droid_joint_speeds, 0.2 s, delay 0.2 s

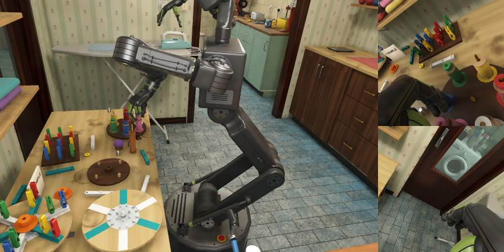R joints 46 111 3 115 114 -92 24, 287 -401 1206, 0 0 -100, 100 0 0, 96, tips 15 -12 123, 21 106 124, 4 106 125, -13 107 122, -28 104 102. L joints 105 7 -118 120 75 -94 157, 371 50 864, 1 0 -100, -72 -69 -1, 30, tips 14 -25 124, 23 -69 125, 6 -71 125, -10 -41 60, -22 -41 54. Torso joints 372. Base. Camera 99 1139 1437, 3 -87 -49, -100 -6 5

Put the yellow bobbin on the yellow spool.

[0.00, 0.00, 0.00, 0.00, 0.00, 0.00, 0.00, 0.00, 0.000, 0.000, 0.000, 0.000, 0.000, 0.000, 0.000, 0.000, 0.000, 0.000, 0.000, 0.000, 0.000, 0.000, 0.000, 0.15, 0.14, 0.12, 0.08, 0.12, -0.05, -0.13, 0.68, 0.000, 0.000, 0.000, 0.000, 0.000, 0.000, 0.000, 0.000, 0.000, 0.001, 0.000, 0.009, 0.000, 0.000, 0.000, 0.000, 0.000, 0.000, 0.00]
